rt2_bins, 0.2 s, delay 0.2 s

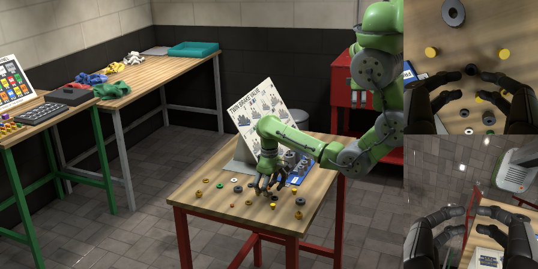R 266 -491 127, 0 0 -100, -29 96 0, 16, tips 19 -16 131, 18 16 131, -18 16 131, -18 -17 131. L 420 136 23, 0 0 -100, 29 96 0, 29, tips 18 23 131, 18 -23 130, -18 -23 131, -18 23 131. Base. Camera -116 1402 882, 49 -77 -41, -86 -50 -9

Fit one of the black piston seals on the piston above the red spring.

0 128 128 128 128 128 128 223 128 128 128 128 128 128 128 128 128 128 128 128 128 128 117 128 128 128 205 128 124 128 128 130 128 128 130 128 128 126 128 128 128 128
